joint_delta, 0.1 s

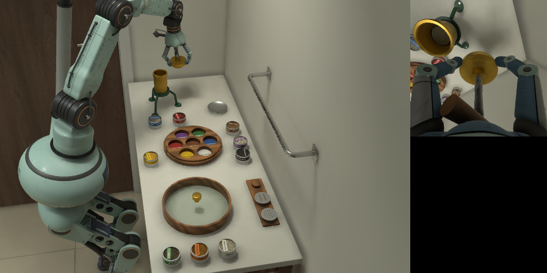R joints -45 20 87 -9 59 21, 388 381 219, 10 8 -99, 88 45 12, 67, tips 0 -41 146, 36 21 146, -36 21 146. Torso joints 201. Base. Camera 152 -1455 1247, 15 77 -62, 98 -18 2

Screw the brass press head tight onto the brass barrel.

R478449545503549444485t500518495i475487492m526486491 B500500500
